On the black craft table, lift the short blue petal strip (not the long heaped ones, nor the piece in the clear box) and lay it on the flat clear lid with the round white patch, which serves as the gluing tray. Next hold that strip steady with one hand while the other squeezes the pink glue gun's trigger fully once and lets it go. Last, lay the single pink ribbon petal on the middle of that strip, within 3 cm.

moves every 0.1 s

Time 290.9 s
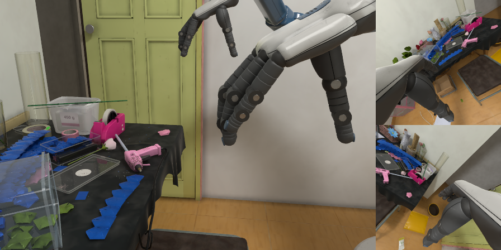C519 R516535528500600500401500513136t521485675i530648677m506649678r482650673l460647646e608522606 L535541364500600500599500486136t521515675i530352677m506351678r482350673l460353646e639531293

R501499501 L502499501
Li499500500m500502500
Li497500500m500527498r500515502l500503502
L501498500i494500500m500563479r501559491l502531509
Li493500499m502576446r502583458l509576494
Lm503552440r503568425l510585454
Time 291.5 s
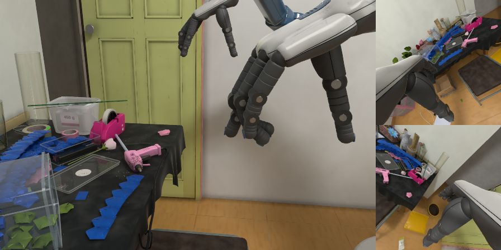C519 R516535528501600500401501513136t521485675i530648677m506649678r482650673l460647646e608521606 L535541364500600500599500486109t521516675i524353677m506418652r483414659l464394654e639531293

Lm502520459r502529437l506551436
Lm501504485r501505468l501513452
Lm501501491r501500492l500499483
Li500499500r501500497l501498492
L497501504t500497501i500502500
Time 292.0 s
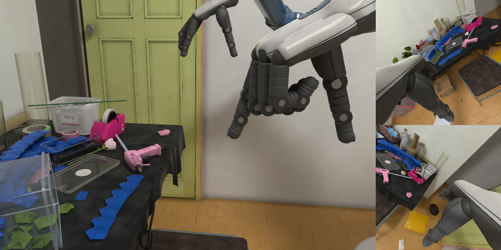C519 R516535528501600500401501513136t521485675i530648677m506649678r482650673l460647646e608521606 L535541364500600500599500486097t521516675i522357678m509438607r486443595l469445588e639531293

L490505508500501500500t500493501i500506500
L482510513t500490501i500509500
L477513516500502501500t500490501i500509500
L475514517t500490500i500509500
L474514518500502501500t500490500i500510500
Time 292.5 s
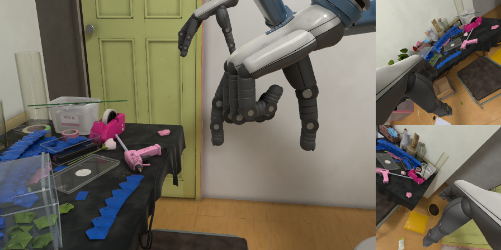C519 R516535528501600500401500513136t521485675i530648677m506649678r482650673l460647646e608521605 L526546370500600500599500484077t522502677i522370678m509438606r486443594l470444585e629537299

L474514519500502501500t500489500i500510500
L473515519500502502500t499490500i499510500
L473515519500502502500t499489500i499510500
L473515519t500490500i500511494
L473514518500501502500t501491499i501511488
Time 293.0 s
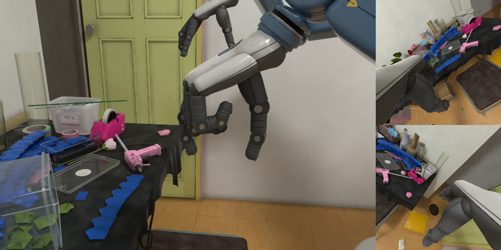C519 R516535528500600500401500513136t521485675i530648677m506649678r482650673l460647646e608521606 L511555379500600500598500481051t521485677i521388677m509438606r486443594l470444585e616545310

L473515518500502502500t500491494i501509483
L473515518500502502500t500490486i500503491
L473515518500502502500t501492483i501503491
L473515518t500497491
L474515519500502502500t501497492
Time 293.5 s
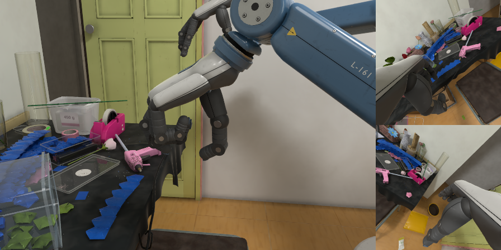C519 R516535528500600500401500513136t521485675i530648677m506649678r482650673l460647646e608521606 L496563388499600500597501477031t522471660i523398657m509438606r486443594l470444585e606551321

L474515518t500497499i500501501m500500499r500500499
L474514517500502502500t500494498i500504500m500500496r499499497l500500497
L476514516t500499497i500500499m499500500r499500500l500501500
L478512515501501502500t500499500i500502498m499500500r499500500l500501500
L480512514501501502500t501502498i500498500m500500502r500500502l500500502
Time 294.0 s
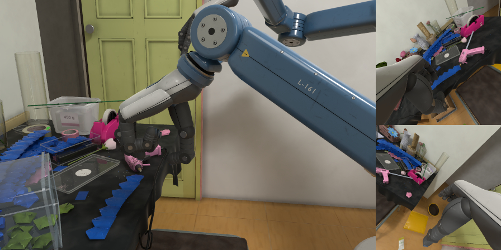C519 R516535528500600500401500513136t521485675i530648677m506649678r482650673l460647646e608521606 L482571396499600500597501474026t523467656i523400656m508438605r485443593l470445584e597554332

L482510511500501502500
L485508510500501501500
L488507508l501500500
L491505507
L493503505500500502500
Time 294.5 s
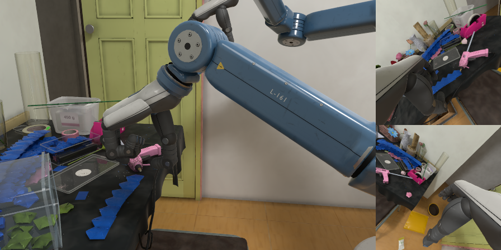C519 R516535528500600500401500513136t521485675i530648677m506649678r482650673l460647646e608521606 L474575401498600501596502473028t523468655i523399656m509438606r486443594l470444585e592555339

L496502503
L499501502
hold
hold
L501498500
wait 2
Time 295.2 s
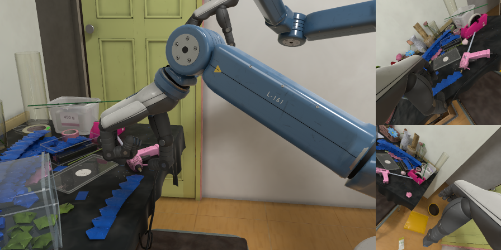C519 R516535528501600500401501513136t521485675i530648677m506649678r482650673l460647646e608521606 L473576402497600501596503473028t524468655i523399656m509438606r486443594l470444585e592556340

L501497500
L502496500
hold
hold
hold
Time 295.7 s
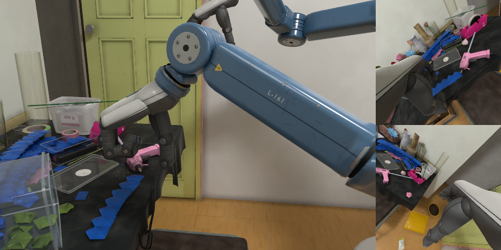C519 R516535528501600500401501513136t521485675i530648677m506649678r482650673l460647646e608521606 L473576402497600501596503473028t524468655i523399656m509438606r486443594l470444585e592556339

L496505504
L491510508
L488515512
L486516512
L488517512500499500500
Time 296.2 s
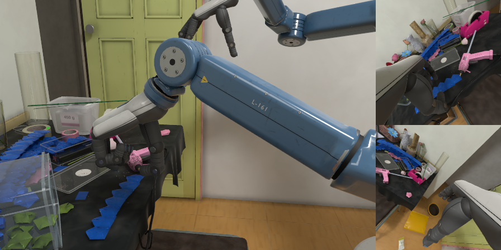C519 R516535528500600500401500513136t521485675i530648677m506649678r482650673l460647646e608521606 L467583407498600501596502473028t524468655i523399656m509438606r486443594l470444585e589557345

L490516510
L493515507
L496513504
L499510502
L501508501
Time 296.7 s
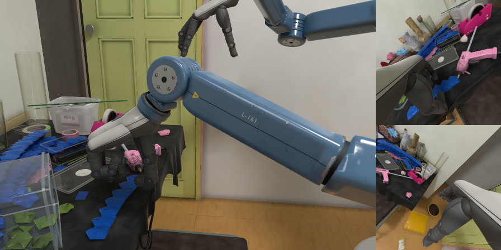C519 R516535528500600500401500513136t521485675i530648677m506649678r482650673l460647646e608521606 L464590409498600501596502474028t524468655i523399656m509438606r486443594l470444585e588559349

L501505500
hold
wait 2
L502499500
L502502500
L502504500
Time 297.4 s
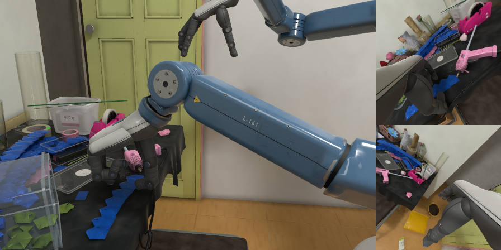C519 R516535528501600500401501513136t521485675i530648677m506649678r482650673l460647646e608521606 L464591409498600501596503474028t524468655i523399656m509438606r486443594l470444585e589560349

L501505500
L501504500
L501504500
L501504500
L501498500
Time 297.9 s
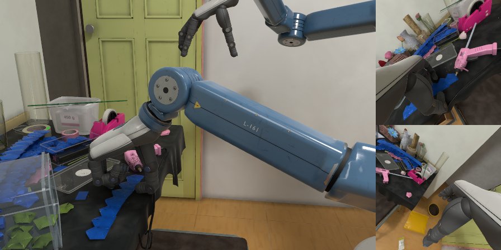C519 R516535528500600500401500513136t521485675i530648677m506649678r482650673l460647646e608521606 L464594409497600501596503474028t523468654i524399656m509438606r486443594l470444585e589561349

hold
hold
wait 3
L501499501
L501501501
L501504501
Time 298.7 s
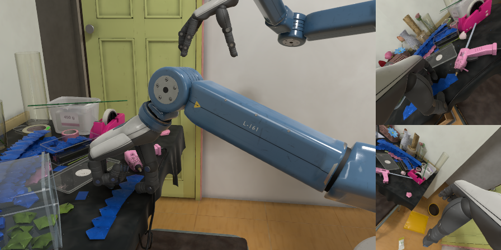C519 R516535528500600500401500513136t521485675i530648677m506649678r482650673l460647646e608521606 L464594409498600501596503474028t523468655i523399656m509438606r486443594l470444585e589561349

L501499500
hold
hold
hold
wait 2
Lt500496500i500501500
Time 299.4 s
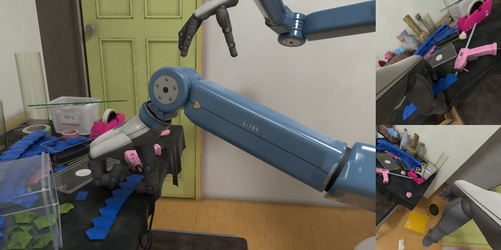C519 R516535528500600500401501513136t521485675i530648677m506649678r482650673l460647646e608521606 L464594409498600501596503474028t523468655i523399656m509438606r486443594l470444585e589561349

Lt500493500i500504500
Lt501493500i501505500
L502500500i501505500
Li500505500
L501500500499500500500t500499500i500505500
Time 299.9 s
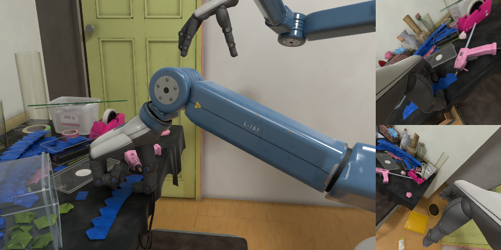C519 R516535528500600500401500513136t521485675i530648677m506649678r482650673l460647646e608521606 L464594409497600501596503474017t524460655i524406656m509438605r486443594l470444585e590561349

Lt500499500i500505500
L501501501t500498500i500504500
Lt500497500i500504500
Lt500501500i500501500
L501500500t500498499i500503499m500500498r500500498l500500498
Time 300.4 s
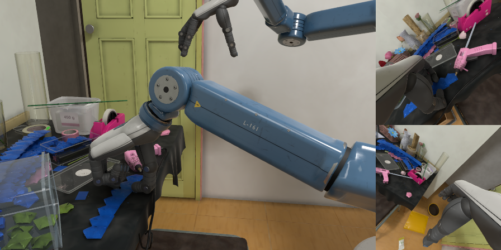C519 R516535528500600500401500513136t521485675i530648677m506649678r482650673l460647646e608521606 L464594409497600500596502474014t524459654i525410656m509438605r486443594l470444585e589561350

Lm500500496r500500496l500500496
Lt501497499i501503499m500500495r500500496
Lt501497499m500500496r500499496l501499497
Li500503499m500500497r500499497l501499498
hold
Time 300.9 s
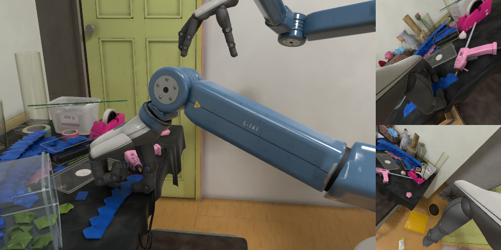C519 R516535528501600500401501513136t521485675i530648677m506649678r482650673l460647646e608521606 L464594409498600500596502474013t524459654i525410656m509438599r486442588l470443580e589561350

L501494498l500500499
L500487495
L499476493t500495499i501505499m500500498r500499498l500500498
L498469492501500500500m500499497r500499497l500499498
L498461492t500494498i501506498m500500496r500499497l501499497
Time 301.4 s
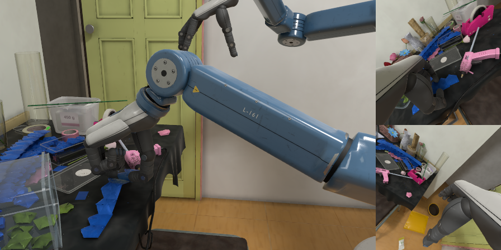C519 R516535528501600500401501513136t521485675i530648677m506649678r482650673l460647646e608521606 L464584406498600501596503474013t524458654i525411656m509437596r486442585l469443577e588558348

L498455491t500496499i500504499m500500496r500499496l501499497
L497448493i501505498m500500496l500499497
L496446496500501500500t501496499i501504498m500499497r499499497
L488451506500504500500m500499498r499498498l500499498
L478460516500507500500
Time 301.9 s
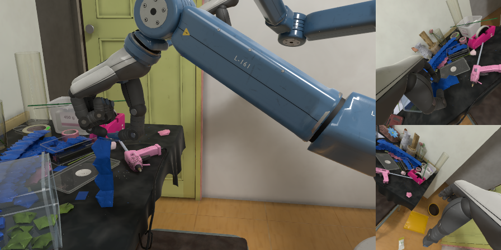C519 R516535528500600500401500513136t521485675i530648677m506649678r482650673l460647646e608521606 L459560405497600502595503470013t524459655i525411656m509437591r486440581l469441573e581547349

L469475525499510500500t501495498i501505498m500499499r500499499
L463486527499512500500t501494498
L461493520500513501500t501493497i501506497m500500499r500499499
L461493507500512502500t501492497i501507497m500500499
L465494496500510502500t501491497i501508497
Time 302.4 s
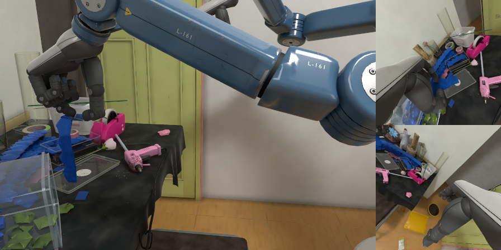C519 R516535528501600500401501513136t521485675i530648677m506649678r482650673l460647646e608521606 L440554414499600501587501450014t524459655i525411656m509436590r486439580l469441573e566531367

L469495490500508502500t501490497r500500499
L474497488500506502500i501509496
L478497489500505503500
L482497491500504503500
L488497493499503502500
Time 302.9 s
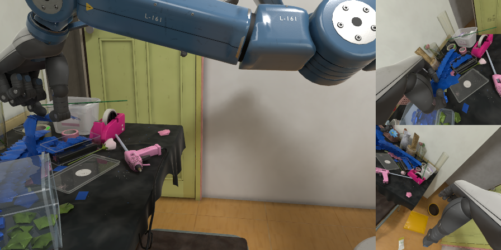C519 R516535528500600500401500513136t521485675i530648677m506649678r482650673l460647646e608521606 L427553409499600503581502441013t524458655i525411657m509436589r486439580l469441573e559511381

L495498496
hold
Lt501492497i501508497
L504501499500500501500t501495498i501505498m500500499l500500499
L504500499t501496498i501504498
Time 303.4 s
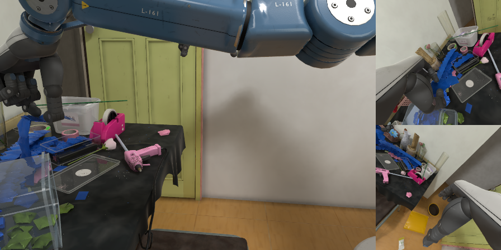C519 R516535528500600500401501513136t521485675i530648677m506649678r482650673l460647646e608521606 L425553408498600502580503440014t524458655i525411657m509436589r486439580l469441572e558504386

Lm500500501l501500500
Ll501500501
Lr500500501
hold
L506502501
L507509505
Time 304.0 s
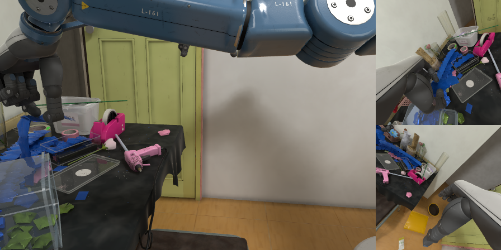C519 R516535528500600500401501513136t521485675i530648677m506649678r482650673l460647646e608521606 L425553408498600502580503440014t524459655i525411656m509436590r486439580l469441573e558505385

L509517510t501495498
L512521517r499500499
L516521524i500505498m500500499
L519518529t501494498
L520516530t501493497i501507497
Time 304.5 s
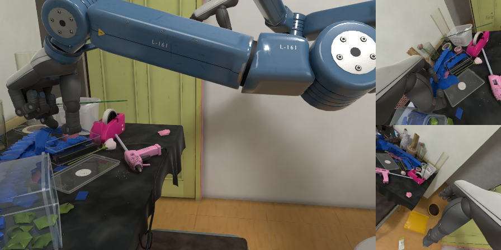C519 R516535528501600500401501513136t521485675i530648677m506649678r482650673l460647646e608521606 L431563418497600501580503440014t524458655i525411657m509436589r485439580l469441573e561523381

L519517529t501492497e505522501
L517520528t501491497i501508496
L516523526i502509496
L516525524l500500499
L515526523
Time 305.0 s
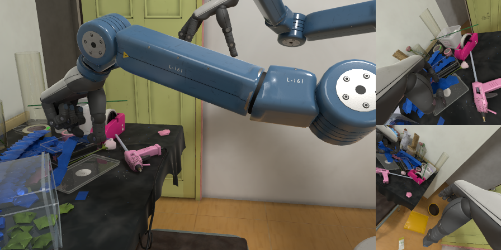C519 R516535528501600500401501513136t521485675i530648677m506649678r482650673l460647646e608521606 L439574432497600501580503441014t524458655i525411656m509436589r485439580l469441572e565537379

L513525520
L510524516i501508497r500499499
L508522511t501494498i500505498
L506519507t501496498i500504498
L504515503r500500501l501500501
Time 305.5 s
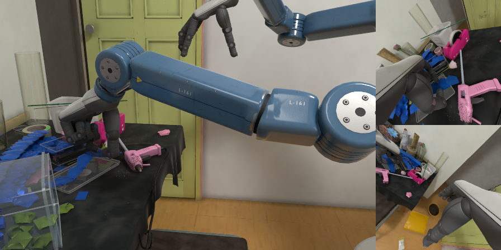C519 R516535528501600500401501513136t521485675i530648677m506649678r482650673l460647646e608521606 L443587440498600501580503440014t524458655i525411657m509436589r485439579l468441572e568545381

L502511501m500500501
L501507500
hold
L501500499
hold
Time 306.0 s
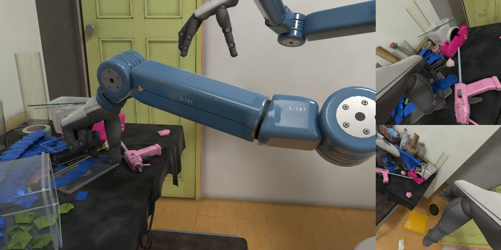C519 R516535528500600500401501513136t521485675i530648677m506649678r482650673l460647646e608521606 L443591440498600502580503440014t524459655i525411656m509436590r486439580l469441573e569547381

hold
hold
Lt501496499i501503499
Lt500498500i500501500
Lt500501500i500499500
hold
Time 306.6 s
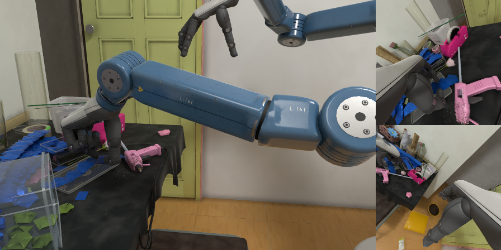C519 R516535528501600500401501513136t521485675i530648677m506649678r482650673l460647646e608521606 L443591440498600502580503440014t524459655i525411657m509436590r486439580l469441573e569547381

Lt500502500i500499500
Lt499503500i499495500m500501506r500503504l501502503
Lt499506500i499492500m500502510r500501505l500502504
Lt499509502i499490500m500502510r500501506l501502508
Lt499506500m500501508r500501504l501501505
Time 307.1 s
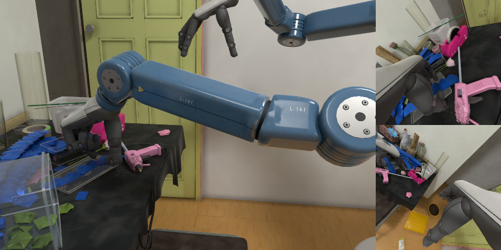C519 R516535528500600500401501513136t521485675i530648677m506649678r482650673l460647646e608521606 L443591440498600502580503440024t523466655i524402657m509438600r486440585l469443578e569547381

Lm500500505r500501503l501500504
Lt500500499r500500503l501500502
Lm500500502r500500503l500500502
Lr500500503l500500502
Lr500500503l501500502
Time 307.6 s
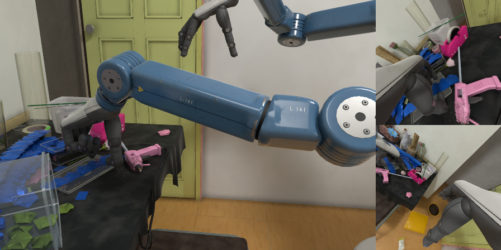C519 R516535528500600500401501513136t521485675i530648677m506649678r482650673l460647646e608521606 L443591440498600502580503440028t523468655i524399657m509439605r486441591l469444583e569547381

Lr500501502
Lr500501502l501501501
L502498500
L502491500r500501501
L502481499
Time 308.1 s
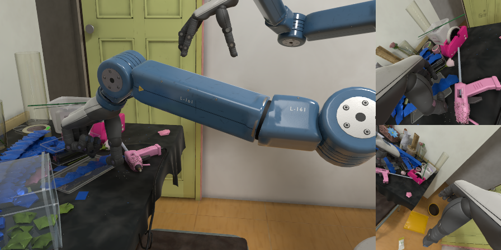C519 R516535528501600500401501513136t521485675i530648677m506649678r482650673l460647646e608521606 L444590440498600502580503440028t523468655i524399657m509439605r486443594l470445585e569547381

L504470498
L508463496
L516458490
L524457485
L530462481
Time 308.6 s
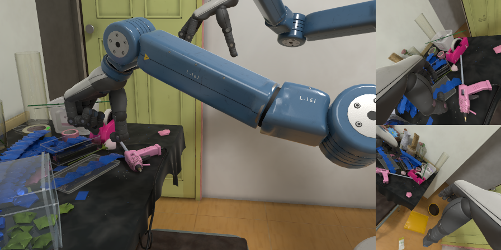C519 R516535528501600500401501513136t521485675i530648677m506649678r482650673l460647646e608521606 L449572437497600501580504441028t523468655i524399657m509439605r486443594l470445584e570545373

L532467480
L530472481e507497475
L528476483
L524480485
L520483487
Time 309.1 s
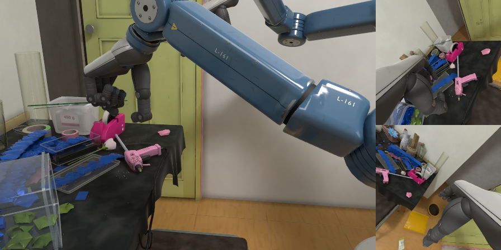C519 R516535528501600500401501513136t521485675i530648677m506649678r482650673l460647646e608521606 L464558428496600501580504441028t523468655i524399657m509439605r486443594l470445584e575545359

L516486491
L513489493
L508493496
L504497498
hold
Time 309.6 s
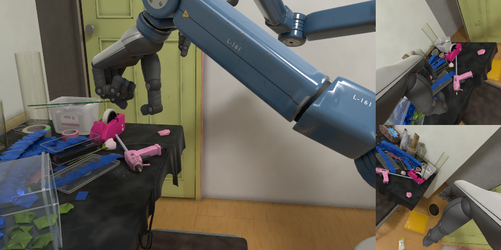C519 R516535528501600500401501513136t521485675i530648677m506649678r482650673l460647646e608521606 L469553424497600502580503440028t523468655i524399657m509439605r486443594l470445584e577545355

hold
hold
hold
hold
Re501489504
Re503478509
